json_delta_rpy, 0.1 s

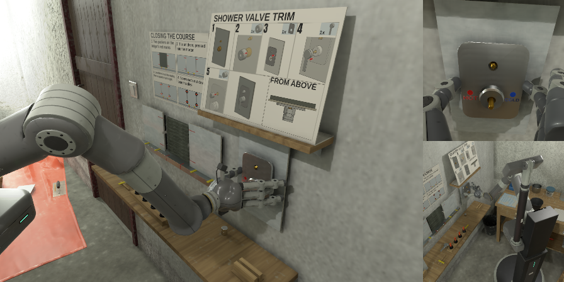R 788 300 295, 74 67 2, 67 -74 0, 113, tips 0 -72 176, 30 108 170, 0 64 178, -30 96 176. Base. Camera 665 -517 749, -2 93 -37, 100 2 0

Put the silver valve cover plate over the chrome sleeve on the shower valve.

{"arm": {"position": {"x": 1.0, "y": 1.2, "z": 0.1}, "grip": 0.65}}
